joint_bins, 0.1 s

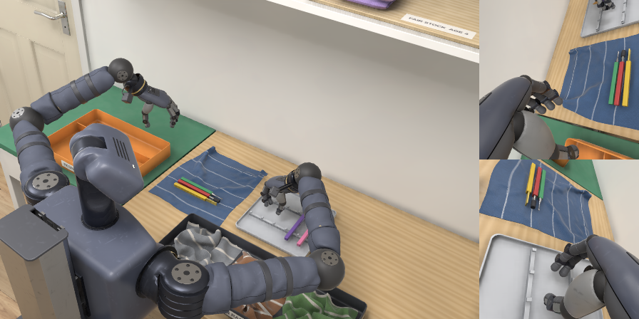R joints 82 38 -79 82 103 -63 -35, 596 -111 58, 0 1 -100, 29 96 1, 32, tips 15 23 125, 24 70 125, 7 70 125, -10 40 66, -22 39 59. L joints 91 67 -68 99 98 -76 -13, 541 309 204, 6 6 -100, -71 71 0, 62, tips 15 -8 125, 21 -85 125, 4 -85 125, -13 -86 122, -28 -88 109. Torso joints 547. Camera -437 -707 1183, 64 45 -62, 61 -79 5

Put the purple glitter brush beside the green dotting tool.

126 128 132 117 136 116 105 84 128 128 128 128 128 128 128 128 128 128 128 128 128 128 128 128 128 128 128 128 128 128 165 128 128 128 128 128 128 128 128 128 128 128 128 128 128 128 128
